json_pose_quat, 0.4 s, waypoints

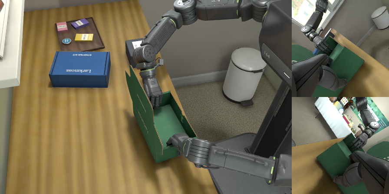R 544 -126 38, 13 12 -98, -13 99 10, 8, tips 12 29 105, 18 50 105, 3 49 106, -11 47 103, -24 46 93. L 540 105 40, 14 -11 -98, 9 99 -10, 7, tips 13 -29 105, 18 -50 106, 3 -48 105, -11 -47 103, -23 -46 92. Base. Camera 857 609 958, -24 -63 -74, -94 34 1
{"right": {"position": [0.544, -0.126, 0.038], "rotation": [0.068, -0.060, 0.994, 0.057], "gripper": 0.008, "thumb": [0.012, 0.029, 0.105], "index": [0.018, 0.050, 0.105], "middle": [0.003, 0.049, 0.106], "ring": [-0.011, 0.047, 0.103], "little": [-0.024, 0.046, 0.093]}, "left": {"position": [0.540, 0.105, 0.040], "rotation": [0.070, 0.040, 0.995, -0.055], "gripper": 0.007, "thumb": [0.013, -0.029, 0.105], "index": [0.018, -0.050, 0.106], "middle": [0.003, -0.048, 0.105], "ring": [-0.011, -0.047, 0.103], "little": [-0.023, -0.046, 0.092]}, "base": [0.000, 0.000, 0.000]}

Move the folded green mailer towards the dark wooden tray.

{"right": {"position": [0.521, -0.118, 0.051], "rotation": [0.068, -0.049, 0.995, 0.055], "gripper": 0.000, "thumb": [0.015, 0.051, 0.095], "index": [0.017, 0.038, 0.101], "middle": [0.003, 0.041, 0.103], "ring": [-0.010, 0.042, 0.101], "little": [-0.023, 0.044, 0.092]}, "left": {"position": [0.522, 0.114, 0.053], "rotation": [0.069, 0.050, 0.995, -0.055], "gripper": 0.000, "thumb": [0.015, -0.051, 0.095], "index": [0.017, -0.038, 0.101], "middle": [0.004, -0.040, 0.103], "ring": [-0.010, -0.042, 0.101], "little": [-0.023, -0.044, 0.092]}}
